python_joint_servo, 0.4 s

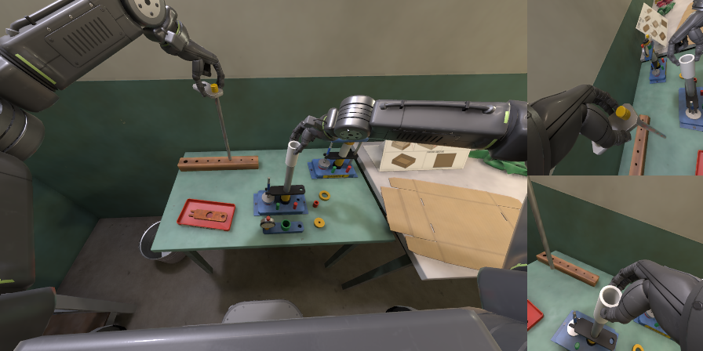R joints 110 53 -113 117 65 -44 86, 538 -121 334, 2 42 -91, 100 -1 2, 30, tips 12 13 105, 20 56 105, 5 56 105, -9 36 47, -18 35 43. L joints 107 32 -87 71 103 -69 -5, 624 111 470, -1 0 -100, -70 72 0, 35, tips 14 -14 105, 20 -61 105, 5 -61 105, -8 -36 47, -18 -35 43. Torso joints 782. Base. Head -3 50. Camera 133 -4 687, 64 -3 -77, -5 -100 0
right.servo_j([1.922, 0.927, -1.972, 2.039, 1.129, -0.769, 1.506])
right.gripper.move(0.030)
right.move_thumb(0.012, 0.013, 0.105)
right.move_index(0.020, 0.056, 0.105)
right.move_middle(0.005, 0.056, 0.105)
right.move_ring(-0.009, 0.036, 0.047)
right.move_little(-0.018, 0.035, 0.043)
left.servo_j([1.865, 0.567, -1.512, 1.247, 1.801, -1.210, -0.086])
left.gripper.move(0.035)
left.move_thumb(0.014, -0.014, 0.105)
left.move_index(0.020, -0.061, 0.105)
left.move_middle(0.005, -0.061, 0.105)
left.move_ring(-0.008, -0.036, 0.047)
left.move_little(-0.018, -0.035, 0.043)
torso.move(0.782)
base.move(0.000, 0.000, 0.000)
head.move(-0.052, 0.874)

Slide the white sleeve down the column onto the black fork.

right.servo_j([1.903, 0.919, -1.979, 2.045, 1.081, -0.781, 1.528])
right.gripper.move(0.015)
right.move_thumb(0.014, 0.036, 0.100)
right.move_index(0.019, 0.046, 0.102)
right.move_middle(0.005, 0.045, 0.101)
right.move_ring(-0.009, 0.037, 0.047)
right.move_little(-0.018, 0.034, 0.043)
left.servo_j([1.867, 0.566, -1.511, 1.247, 1.802, -1.213, -0.086])
left.gripper.move(0.020)
left.move_thumb(0.017, -0.053, 0.089)
left.move_index(0.017, -0.042, 0.099)
left.move_middle(0.004, -0.043, 0.098)
head.move(-0.051, 0.874)
